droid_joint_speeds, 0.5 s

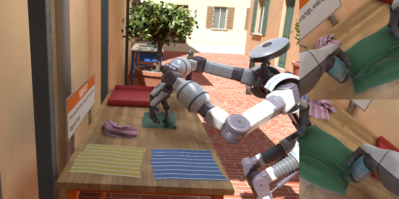R joints 136 29 -95 92 -100 81 -117, 814 -12 901, -28 -1 -96, 96 1 -28, 28, tips 21 34 153, 30 83 155, 6 82 154. L joints 105 41 -50 96 60 -102 41, 814 223 902, -28 1 -96, -96 -1 28, 27, tips 21 -34 153, 30 -82 155, 6 -82 155. Torso joints 270. Base. Camera 881 1900 1459, 0 -97 -26, -100 -2 4

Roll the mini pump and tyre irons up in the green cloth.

[0.12, 0.24, -0.04, 0.49, -0.43, -0.18, 0.23, 0.68, 0.000, -0.011, 0.000, 0.000, 0.013, 0.000, 0.000, 0.011, 0.000, -0.10, 0.19, 0.11, 0.44, -0.19, 0.26, 0.08, 0.68, 0.000, 0.013, 0.000, 0.000, -0.014, 0.000, 0.000, -0.013, 0.000, -0.001, 0.000, 0.000, 0.000]
